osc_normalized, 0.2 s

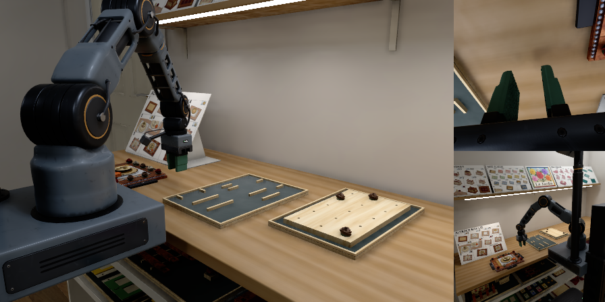R 474 271 860, 1 0 -100, 0 100 0, 30. Base. Camera -180 -663 1165, 66 71 -22, 73 -68 -1

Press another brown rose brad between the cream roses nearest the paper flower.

[0.004, -0.304, 0.000, 0.000, 0.000, 0.000, 0.36, 0.000, 0.000, 0.000]
